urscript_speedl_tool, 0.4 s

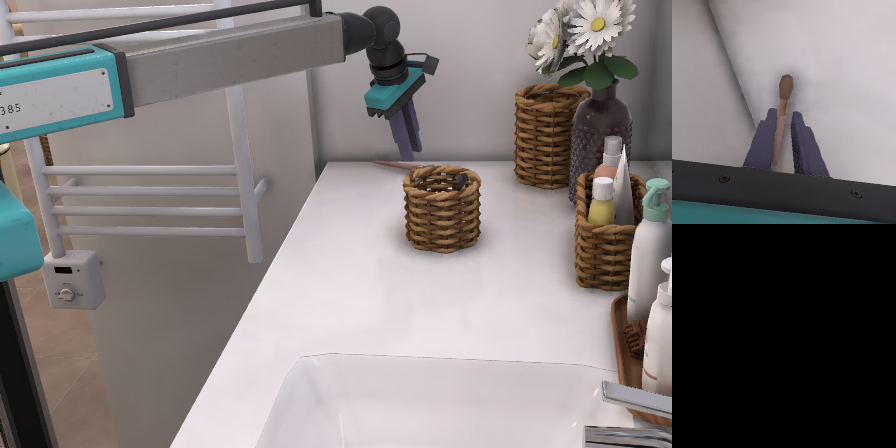R 104 560 1542, 19 95 24, -60 31 -74, 20. Camera 613, -3 42 91, 100 8 0

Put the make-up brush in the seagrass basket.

speedl(in_tool([0.000, 0.000, 0.065, 0.00, 0.00, 0.00]), a=5)
rq_move(216)
